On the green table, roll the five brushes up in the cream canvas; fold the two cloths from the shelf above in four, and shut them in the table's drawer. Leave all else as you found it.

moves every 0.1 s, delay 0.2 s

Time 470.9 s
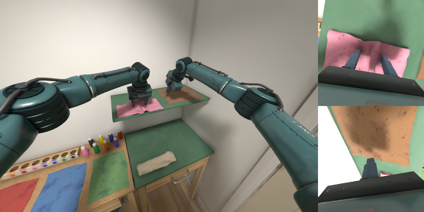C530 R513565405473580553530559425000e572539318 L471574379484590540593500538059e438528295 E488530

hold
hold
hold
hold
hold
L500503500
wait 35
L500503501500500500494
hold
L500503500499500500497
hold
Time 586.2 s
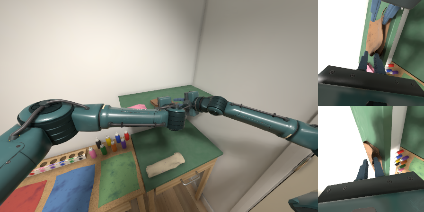C531 R521569377437531572512595470017e614556290 L500568366479532592512595470018e440538297 E488530

R508497490499500500503 L503498488e501497500
R508497489 L503498487e501499500
R508498489 L504497487e499497499
R507496491499501500500 L502495489499501499500
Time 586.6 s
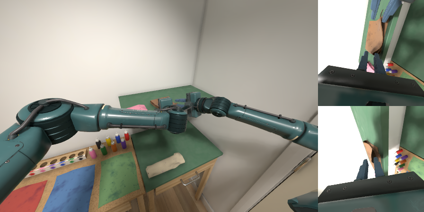C531 R523569374438531572512595470020e616555288 L501568362479532592512595470018e440538297 E488530

R505493494497501499495 L502493493498502498497
R501488501494501498500 L499490501495502496500
R496485507492501496496 L497487508492503495494
R493483512490502495500 L495485514490504494500
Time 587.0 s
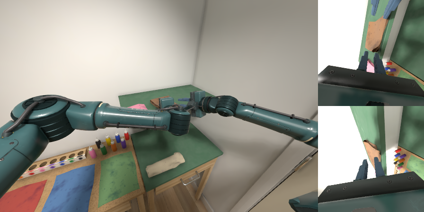C531 R526566370439533572513594468016e619553285 L502565358481534592513594468017e439535297 E488530

R492485513489502494500 L494486516490505494500
R491491515489502494500e481488524 L494491517491504493500
R491498517490502495497 L494498518491503494497
R491502519490501495500 L494503520491503494500
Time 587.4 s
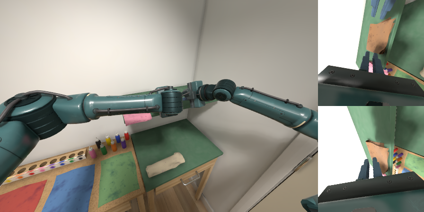C531 R524560374443547568518587455012e614550292 L500559363489547588518588455011e434533296 E488530

R491504520490501495500 L493505521491503494500
R490504520490501494500 L493506520491502494500
R490505519490502494500 L493505519491502494500e499501500
R490505519490502495500 L494505519491502494500
